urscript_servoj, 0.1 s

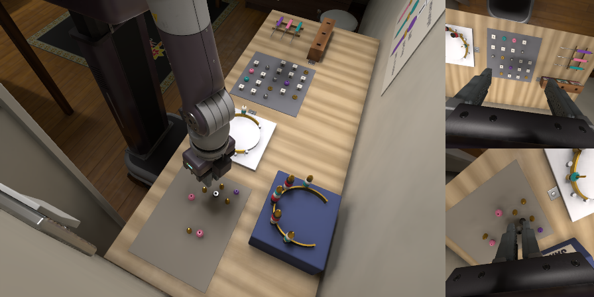R joints 23 29 73 57 -2 21 -2, 385 -332 862, 0 -1 -100, 34 94 -1, 14. L joints -10 23 3 134 1 20 10, 345 136 1062, 0 0 -100, 0 100 0, 94. Torso joints 831. Base. Camera 518 -566 1398, -22 49 -84, 90 44 3
servoj([0.4073, 0.5033, 1.2744, 1.0002, -0.0268, 0.3611, -0.0349]) # right
rq_move(218) # right
servoj([-0.1786, 0.3987, 0.0599, 2.3316, 0.0105, 0.3531, 0.1680]) # left
rq_move(0) # left
set_torso([0.831])
set_base([0.000, 0.000, 0.0000])

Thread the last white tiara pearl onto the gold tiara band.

servoj([0.2774, 0.3904, 1.3662, 1.0666, -0.0015, 0.3225, 0.0703]) # right
rq_move(234) # right
servoj([-0.1781, 0.3999, 0.0612, 2.3320, 0.0132, 0.3490, 0.1649]) # left
set_base([0.000, 0.000, 0.0006])
